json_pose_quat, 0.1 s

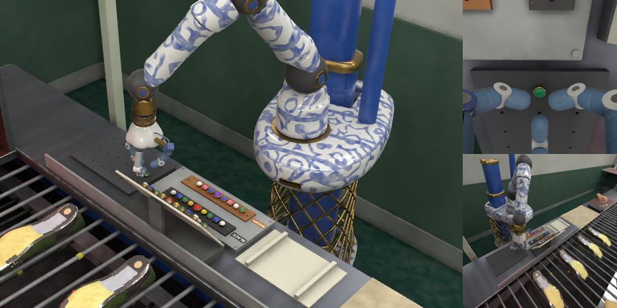R 363 -310 25, -2 -5 -100, 67 -74 2, 22, tips 0 -19 133, 16 9 132, -16 9 132. Base. Camera 1563 471 1068, -75 -34 -57, -42 91 2
{"arm": {"position": [0.363, -0.310, 0.025], "rotation": [0.018, 0.933, 0.359, -0.019], "gripper": 0.022, "thumb": [0.000, -0.019, 0.133], "index": [0.016, 0.009, 0.132], "middle": [-0.016, 0.009, 0.132]}, "base": [0.000, 0.000, 0.000]}

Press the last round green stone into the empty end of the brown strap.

{"arm": {"position": [0.363, -0.308, 0.008], "gripper": 0.021}}
